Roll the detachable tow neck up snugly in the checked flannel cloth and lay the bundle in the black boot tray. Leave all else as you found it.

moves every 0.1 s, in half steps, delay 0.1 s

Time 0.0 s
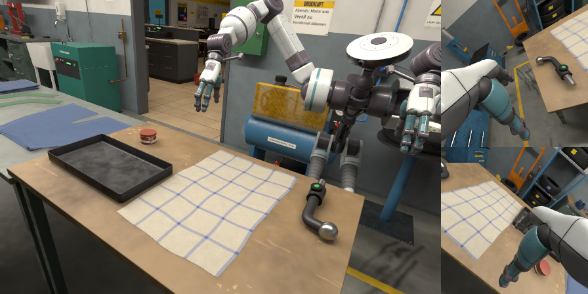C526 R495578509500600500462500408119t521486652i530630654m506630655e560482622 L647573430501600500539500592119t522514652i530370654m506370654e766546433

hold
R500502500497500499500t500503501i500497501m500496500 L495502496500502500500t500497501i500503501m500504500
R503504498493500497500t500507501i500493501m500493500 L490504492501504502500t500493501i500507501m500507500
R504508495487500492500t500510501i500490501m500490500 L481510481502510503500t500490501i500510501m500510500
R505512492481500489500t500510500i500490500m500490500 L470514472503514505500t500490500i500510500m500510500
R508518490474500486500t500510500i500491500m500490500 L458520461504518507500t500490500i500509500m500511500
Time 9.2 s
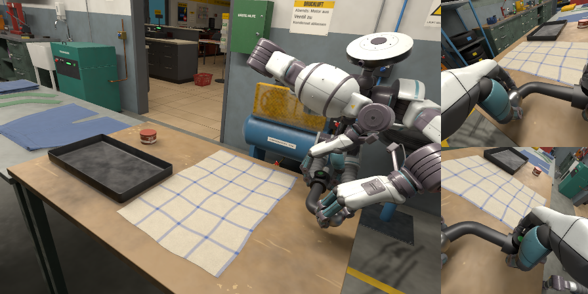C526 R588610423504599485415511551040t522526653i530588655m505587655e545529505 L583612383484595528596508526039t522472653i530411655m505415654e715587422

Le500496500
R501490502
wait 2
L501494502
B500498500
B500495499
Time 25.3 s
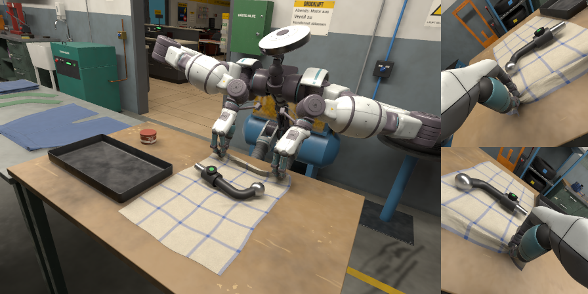C526 R510618484500600500442500418000t520545654i529562655m506561654e438536577 L563619450500600500558500582000t523447652i530427654m506440654e693578474

R490468480500500500500 L486468483
R491478487 L490478488
R496488493 L494488494
hold
hold
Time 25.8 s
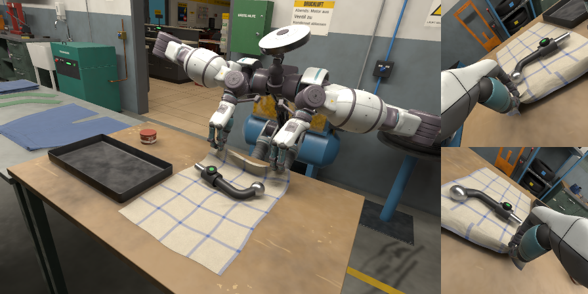C526 R507610479500600500442500418000t520545654i529562655m506561654e439533578 L560611447500600500558500582000t523447652i530427654m506440654e689576471

hold
L500500500
L499498498
R497496495 L496492493
R493488490 L491484487
R485478481e504490502 L484472475
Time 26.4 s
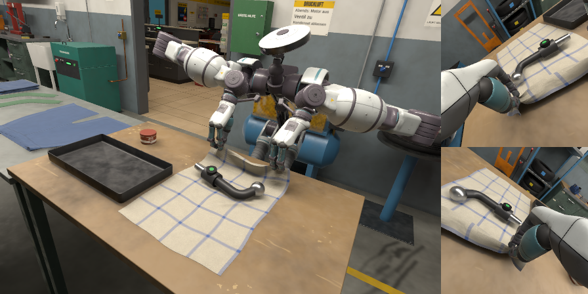C526 R507610479499600500442500418000t520545654i529562655m506561654e439533578 L559610446500600500558500582000t523447652i530427654m506440654e689576471

R480472473e504486502 L477462465e472484482
R472468461e504490499 L467456452498502501500e463480479
R467470452e506496494 L457458442
R461478444499502498500e506498491 L452474433
R457486437 L450490430
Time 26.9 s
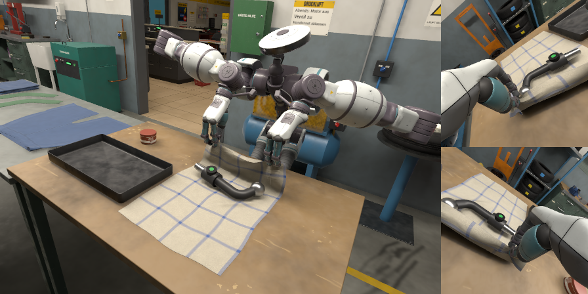C526 R500602469499600500442500418000t520545654i529562655m506561654e440531578 L551600434500600500558500581000t523447652i530427654m506440654e680572467

R454502437500500500500 L453510431
R457516437 L454522432
R460532442e505524475 L458540439
R463542447e507524474 L463552447e464516488
R469552456e502530477 L471558459e476518492
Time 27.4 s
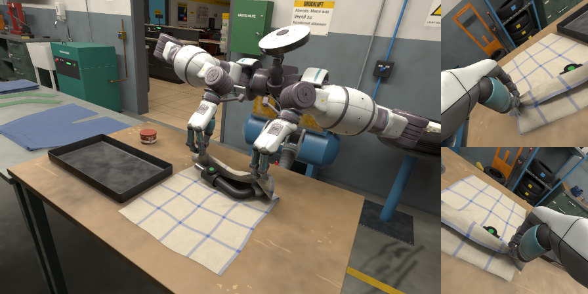C526 R489605453500600501442501419000t520545654i529562655m506561654e442535572 L539605417500600500558500581000t523447652i530427654m506440654e666574461

R475554466e500532481 L480558470e482520495
R483552478e501530483 L487554480
R489540483e500524488 L491542487
R493532490e501518490 L496530493
R495520496 L499520498
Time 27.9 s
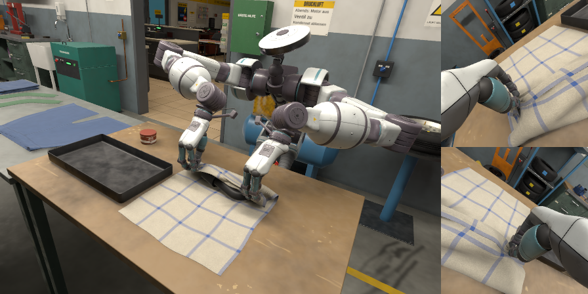C526 R484617446500600501442500419000t520545654i529562655m506561654e442542567 L535618411500600500558500581000t523447652i530427654m506440654e661579459

R497508499 L500508500
hold
hold
R499504498t502513497i500493498m500498499 L499504498t499495499i500502499m500502499
R498506497t502503498i500503500m499507500 L498506497t499504500i500496500m500493500
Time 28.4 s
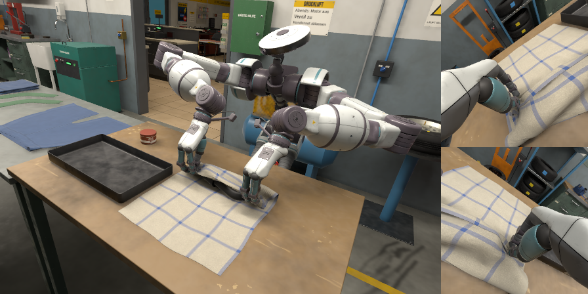C526 R483619446500600500442500419000t520545654i529562655m506561654e442543567 L534620411500600499558501581000t523447652i530427654m506440654e661580460

R495508492t501490500i500514501m499521501 L495508492t498519501i500489500m500478502
R491508487t501482499i500526500m500526500 L491508487t499526502i500485501m499474501
R486508478t500483500i500522500 L484506479t499521501i500488501m500483500
R479506471t500489500i500515499m500510500 L478506469m501491499
R473502463t500494499e511504483 L472502461i500498500m501496499
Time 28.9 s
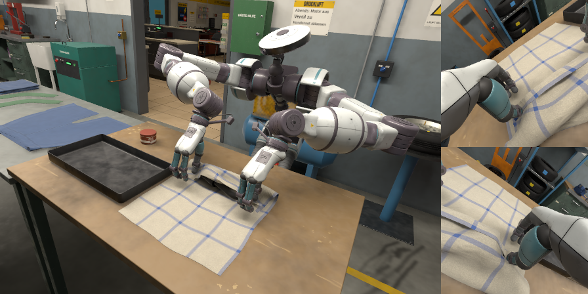C526 R481621442500600500442500419037t521529653i530586655m506587654e443545565 L532621407500600500558500581037t521471654i530412655m505414655e659581459

R468498454t500498500e513506480 L469500456
R466492448e517506475 L465492449
R461488444t500501500e517510475 L461488444
R455486438e521512470 L455486438
R450484435e526508466 L454482432
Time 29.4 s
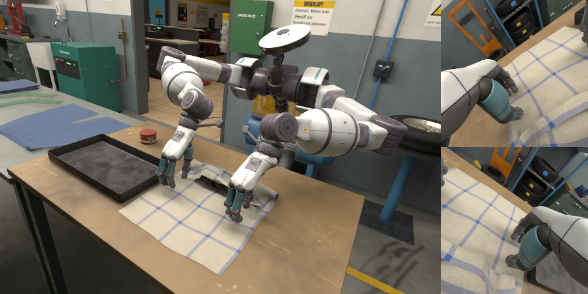C526 R472619429500600501442501419043t521526653i530590655m506589655e446547559 L523620394500600500558500581041t521473653i530411655m506411654e646580457

R449490433e528512463 L450486427
R446494432e530520459 L453492423e415490493
R444498432e534526457 L452500422e415492501
R445502433e539530453 L453504423e408492502
R449508440e540530455 L458508432e411494506
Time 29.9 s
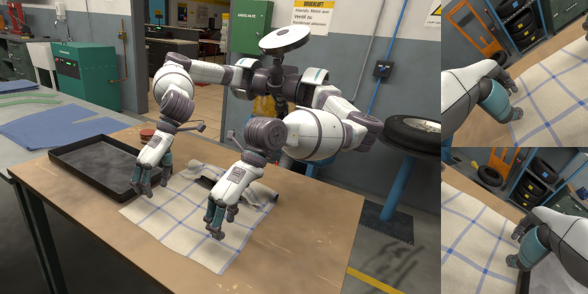C526 R457617412500600501442501419042t521527653i530590655m506590655e454552549 L510618375500600501559499581041t521473653i530411655m506411654e625578455

R457508449 L464504440
R469502463 L474500457
R480500477 L483500473
R491498489 L493498485
hold
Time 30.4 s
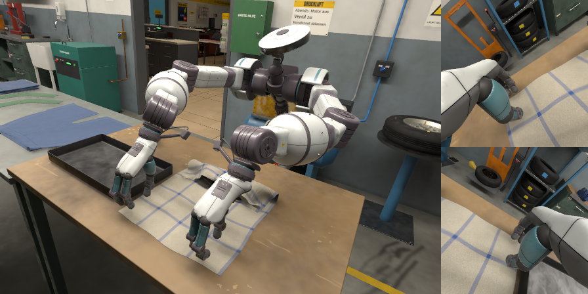C526 R448618402500600501442501419042t521527653i530590655m506590655e463558539 L503619363500600500559500581041t521473653i530411655m506411654e605576457

hold
hold
R500502500 L500502500
R497512499 L500512500
R495522496 L501520502
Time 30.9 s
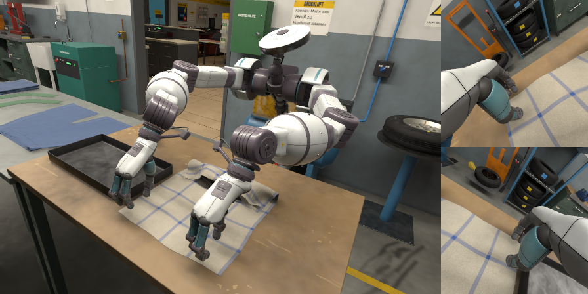C526 R448618402500600500442500419042t521527653i530590655m506590655e464559539 L503619363500600499558500581041t521473653i530411655m506411654e605576457

R494528494 L501526502
R496526493 L501526502
R497524495 L502526503
R498524497 L501524504
R499522498 L499520503
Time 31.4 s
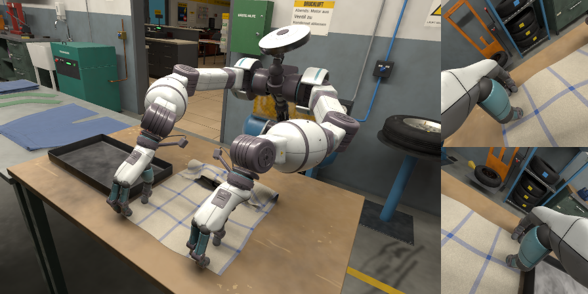C526 R447624400499600500442499419042t521527653i529588654m506589654e464563537 L503625363500600499558501581041t521473653i530411655m506411654e606580457

R499518498
R498514497 Lt501502500
Ri501501500 L498516497t501503500
R499514498
L499514498t502503501m500499501
Rt500500501
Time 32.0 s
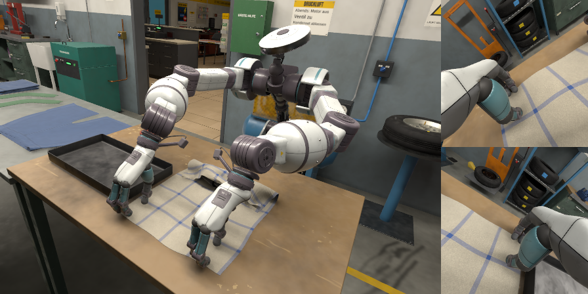C526 R447624400499600499442499419042t521527653i530589654m506589654e465563537 L503625364500600499558501581040t520472653i530411654m506411654e606581457

Ri500502501 Lt502503501
Rm501501500 Lt502504501
hold
Rt500503500i500499500m500499500 Lt501501500i500502500m500501500
R502514499t500506499i500495500m499496500 L499514498t501496500i500505500m500505500
R503512501 L501514502
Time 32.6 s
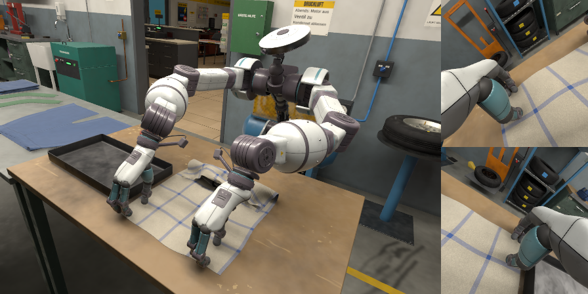C526 R447624400500600499442499419041t521527654i530589655m506589654e465563537 L503625364500600499559501581040t521472653i530411655m506411654e606580457

R503512501t500506500i500495500m500495500 Li500505500m500505500
R504512502i500495500m500495500 L499512503t501496500i500505500m500505500
R504512502t500503500i500495500m500495500 L499512503t501496500i500505500m500505500
R504512502t500504500i500495500m500495500 L501512504t501496500i500505500m500505500
R504512502t500504500i500494500m500495500 L502512503t501496500i500505500m500505500
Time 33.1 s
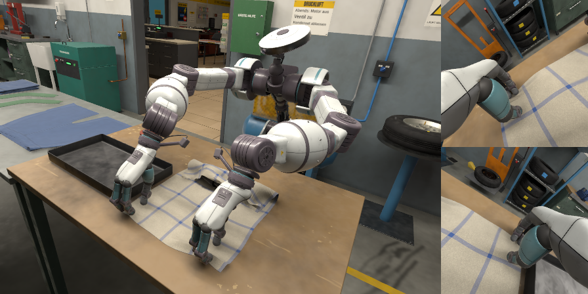C526 R448624401499600499442499419027t521535653i530583655m506582654e464563538 L504625365500600499559501581028t520468653i530419655m506420654e608581457

R504512502t500504500i500494500m500495500 L502512503t501496500i500505500m500505500
R502512503t500505500i500494500m500495500 Lt501496500i500505500m500505500
R502512503t500505500i500494500m500495500 L499512503t501496500i500506500m500505500
R505512504t500505500i500493500m500495500 L501512504t501496500i500506500m500505500
R505514504t500505500i500493500m500495500 L501514504t501496500i500506500m500505500
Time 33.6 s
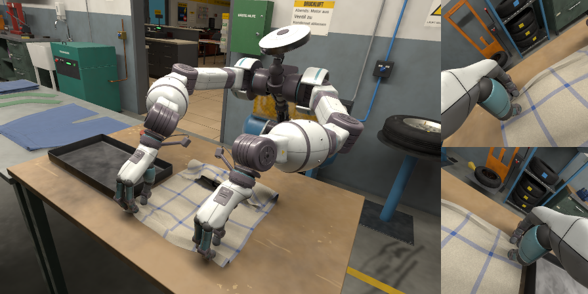C526 R449624402499600499442499419013t521541654i530576655m506574654e463562539 L504625366500600499558501581015t520462653i530426655m506428654e610581457

R505514504t500506500i500493499m500495500 L502514503t501496500i500506500m500505500
R502512503t500506500i500497499m500495500 L502512503t500496500i500507499m500505500
R502512503t500506500m500495500 L502512503t500496500i500507499m500505500
R503512501t500506499i500501500m500494500 L502514503t500495500i500501499m500505500
Rt500507499m500494499 Lt501495500m500504500
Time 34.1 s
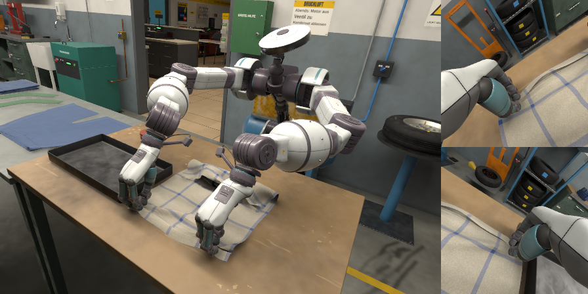C526 R450624403499600499442499419000t522548654i530568654m506566655e462562540 L505625368499600499558501581001t521457653i530436655m506436654e612581456

Ri500498499m500499499 Lt501495500i500498500
R500512500t500508498i500495499m500499499 Lt501495500
Rt501511496i500493498m501497498 Lt501494500
Lt501493500
L498514497t501492499
